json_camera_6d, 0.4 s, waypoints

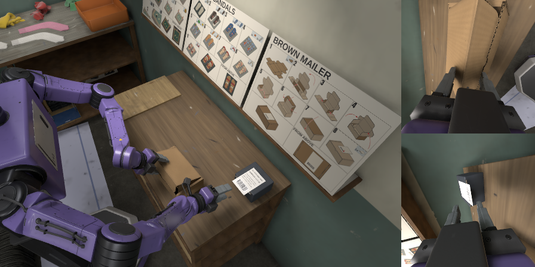R 93 223 1035, 77 -15 62, -31 75 58, 40. L -167 132 1122, 47 24 85, -65 75 15, 58. Base. Camera 1884, -1 -62 -78
{"right": {"position": [0.093, 0.223, 1.035], "rotation": [0.555, 0.638, -0.534, -0.312, 0.755, 0.577], "gripper": 0.040}, "left": {"position": [-0.167, 0.132, 1.122], "rotation": [0.597, 0.622, -0.507, -0.650, 0.745, 0.150], "gripper": 0.058}, "base": [0.000, 0.000, 0.000]}

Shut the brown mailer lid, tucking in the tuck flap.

{"right": {"position": [0.094, 0.222, 1.036], "rotation": [0.549, 0.648, -0.528, -0.315, 0.746, 0.587], "gripper": 0.040}, "left": {"position": [-0.177, 0.146, 1.129], "rotation": [0.596, 0.623, -0.506, -0.738, 0.673, -0.041], "gripper": 0.068}, "base": [0.000, 0.000, 0.000]}
